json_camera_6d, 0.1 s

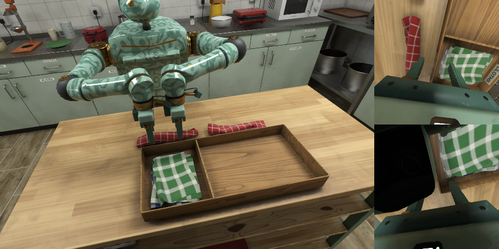R -135 37 744, 8 81 59, 18 57 -80, 60. L -31 20 756, 7 81 58, 16 57 -81, 60. Base. Camera 606, -6 -77 -63
{"right": {"position": [-0.135, 0.037, 0.744], "rotation": [0.981, -0.165, 0.098, 0.176, 0.567, -0.804], "gripper": 0.060}, "left": {"position": [-0.031, 0.020, 0.756], "rotation": [0.985, -0.148, 0.093, 0.162, 0.569, -0.807], "gripper": 0.060}, "base": [0.000, 0.000, 0.000]}

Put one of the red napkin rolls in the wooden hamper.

{"right": {"position": [-0.136, 0.029, 0.748], "rotation": [0.981, -0.164, 0.099, 0.177, 0.578, -0.796], "gripper": 0.060}, "left": {"position": [-0.032, 0.013, 0.760], "rotation": [0.984, -0.149, 0.095, 0.165, 0.581, -0.797], "gripper": 0.060}, "base": [0.000, 0.000, 0.000]}
